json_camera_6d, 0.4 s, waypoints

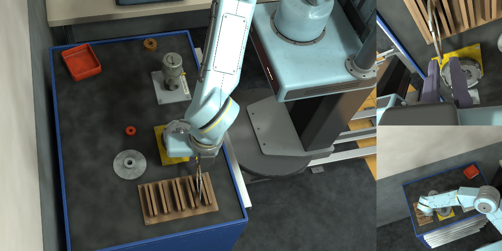R 28 76 935, -8 52 85, -99 2 -10, 13. Camera 935, 7 -52 -85
{"arm": {"position": [0.028, 0.076, 0.935], "rotation": [0.073, 0.854, -0.515, -0.994, 0.023, -0.103], "gripper": 0.013}}

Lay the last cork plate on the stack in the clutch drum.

{"arm": {"position": [0.026, 0.076, 0.936], "rotation": [0.072, 0.854, -0.515, -0.994, 0.022, -0.103], "gripper": 0.000}}
